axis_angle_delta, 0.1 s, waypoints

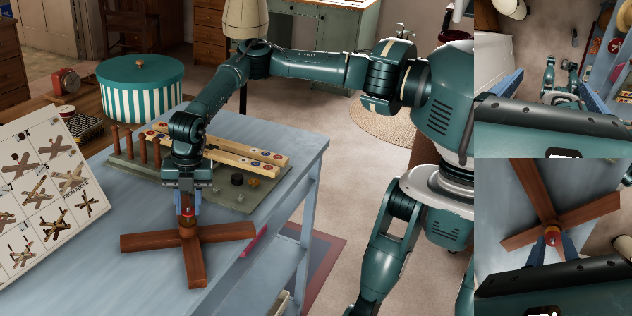R 469 -488 943, 0 0 -100, -59 81 -1, 31. L 315 157 1264, 0 0 -100, 0 -100 0, 110. Base. Camera 1158 112 1604, -72 -49 -50, -57 82 2

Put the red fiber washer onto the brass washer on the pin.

right position: 0.1 0.0 -0.4; rotation: 0.99 0.15 -0.05 0.5; gripper: 0.1
left position: 0.1 0.0 0.0
base: 0.0 0.0 0.0
